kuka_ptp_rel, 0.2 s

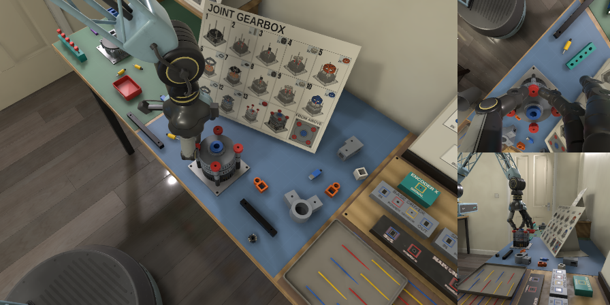R joints 9 34 -15 115 16 33 -65, 605 -213 121, 0 0 -100, 87 50 0, 17, tips 0 -21 176, 30 96 176, 0 18 179, -30 94 176. Torso joints 537. Camera 333 -525 746, 41 31 -86, 58 -81 -2

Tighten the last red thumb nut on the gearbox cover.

GRIP(19.6)
SET_thumb({thumb_x 0.0, thumb_y -7.0, thumb_z 0.9})
SET_index({index_x 0.0, index_y 2.1, index_z -0.4})
SET_middle({middle_x 0.0, middle_y 10.5, middle_z 2.2})
SET_ring({ring_x 0.0, ring_y 1.0, ring_z -0.5})
